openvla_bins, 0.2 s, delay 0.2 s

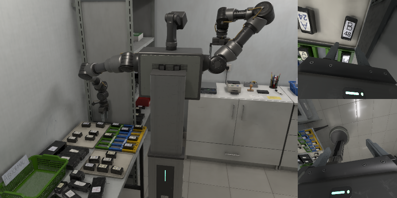R 478 -293 1628, 1 93 37, 99 5 -15, 110. L -365 162 1994, 1 93 37, 26 -36 89, 52. Base. Camera 1729, -1 -93 -37

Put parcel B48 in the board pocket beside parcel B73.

128 128 128 128 128 128 255 123 132 130 128 130 129 121 128 128 128
